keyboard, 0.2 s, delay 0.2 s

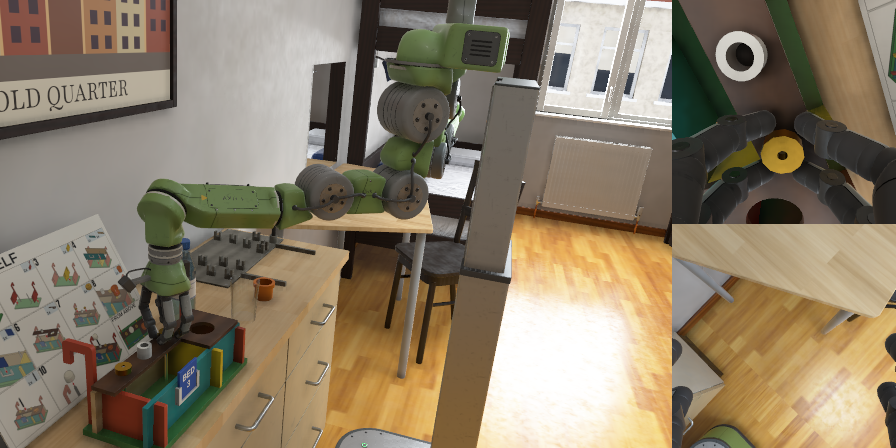R 352 461 2100, -25 90 36, 88 5 48, 126, tips 18 -74 147, 18 74 147, -18 74 147, -18 -74 147. L -274 573 982, 0 100 0, -75 0 66, 11, tips 18 14 146, 18 -14 147, -18 -14 147, -18 14 146. Base. Camera 686, 3 32 95, 100 -9 0

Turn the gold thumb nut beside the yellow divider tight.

L> x11 thumb 0 -4 1 index 0 3 0 middle 0 5 0 ring 0 -4 0
